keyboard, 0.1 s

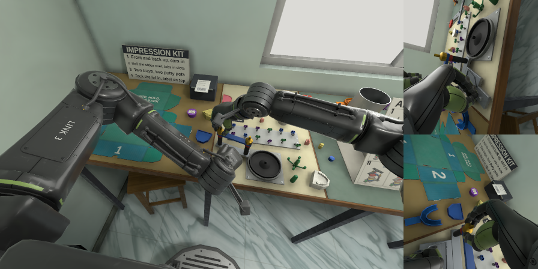R 67 467 405, 1 100 -1, -53 2 85, 16, tips 15 32 123, 24 63 125, 6 63 125, -9 40 60, -21 40 54. L 68 535 300, -27 90 34, -76 2 -65, 0, tips 10 -40 123, 22 -43 120, 7 -52 124, -10 -41 61, -22 -40 55. Base. Camera 561, 0 77 64, 100 0 0

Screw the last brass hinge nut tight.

R> e10 x15 thumb 0 -3 1 index 0 1 0 middle 0 2 1 ring 0 1 -1 little 0 0 -1
